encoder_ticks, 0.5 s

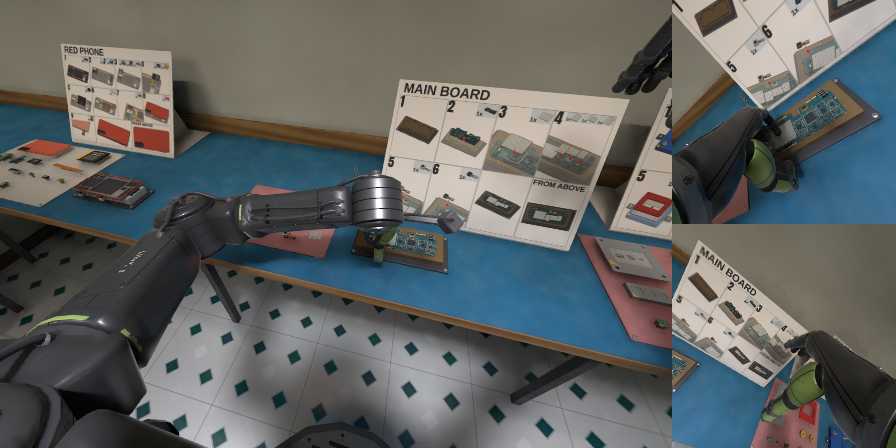R joints 113 43 -67 81 -102 101 -144, 534 -255 325, 0 0 -100, 100 0 0, 96, tips 15 -12 123, 21 106 124, 4 106 125, -13 107 122, -28 104 102. L joints 72 23 -72 111 40 -100 77, 482 31 21, 1 0 -100, -100 -2 -1, 27, tips 16 -18 106, 16 -76 109, 6 -43 74, -10 -40 66, -21 -39 60. Torso joints 229. Base. Head 16 44. Camera 101 21 442, 69 20 -70, 27 -96 0
3336,2532,1282,2973,885,3201,404,96,15,-12,123,21,106,124,4,106,125,-13,107,122,-28,104,102,2869,2307,1227,3315,2505,915,2923,27,16,-18,106,16,-76,109,6,-43,74,-10,-40,66,-21,-39,60,229,0,0,2048,2229,2549

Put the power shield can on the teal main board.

3336,2533,1282,2975,885,3201,405,96,15,-12,123,21,106,124,4,106,125,-13,107,122,-28,104,102,2887,2406,1266,3370,2563,922,2883,28,16,-17,106,16,-76,108,6,-43,73,-10,-40,65,-21,-39,59,230,0,0,2048,2229,2549
